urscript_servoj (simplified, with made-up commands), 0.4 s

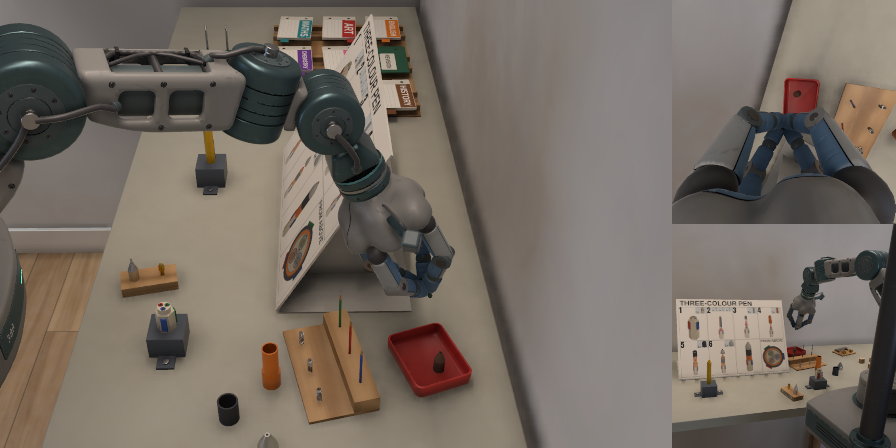R joints 73 -82 36 75 11 44 -146, 680 -116 148, 43 -7 -90, -73 55 -40, 0, tips 0 -9 156, 7 0 156, 0 10 157, -13 0 157. Torso joints 548. Camera 433 -806 798, 16 77 -61, 98 -20 1
servoj([1.2669, -1.4331, 0.6267, 1.3050, 0.2004, 0.7697, -2.5431])
rq_move(255)
set_thumb([0.000, -0.009, 0.156])
set_index([0.007, 0.000, 0.156])
set_middle([0.000, 0.010, 0.157])
set_ring([-0.013, 0.000, 0.157])
set_torso([0.548])

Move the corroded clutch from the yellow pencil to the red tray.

servoj([1.1724, -1.3211, 0.7411, 1.2405, 0.1554, 0.8116, -2.5196])
set_thumb([-0.002, 0.024, 0.131])
set_index([-0.033, 0.000, 0.118])
set_middle([-0.004, -0.038, 0.109])
set_ring([0.038, 0.000, 0.099])
